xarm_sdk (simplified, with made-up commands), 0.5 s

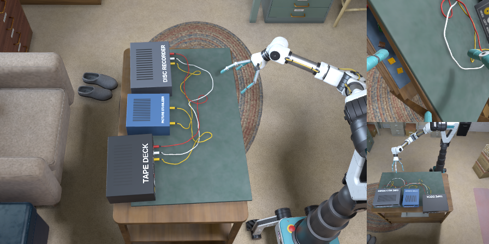R 341 -743 44, 63 0 -77, 39 -87 32, 160, tips 0 -86 200, 75 44 200, -75 43 200. Base. Camera 773 503 1785, -7 -50 -86, -99 10 2
arm.set_servo_cartesian([341.3, -743.0, 43.7, 157.7, -33.3, 36.7])
arm.set_gripper_position(777)
arm.move_thumb(0.0, -86.0, 199.7)
arm.move_index(75.0, 43.6, 200.0)
arm.move_middle(-74.5, 43.4, 199.8)
base.move(0.0, 0.0, 0.0)

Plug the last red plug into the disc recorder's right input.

arm.set_servo_cartesian([280.6, -767.3, 116.3, 161.6, -32.3, 23.1])
arm.move_thumb(0.0, -86.1, 199.7)
arm.move_index(74.9, 43.7, 200.0)
arm.move_middle(-74.6, 43.6, 199.7)
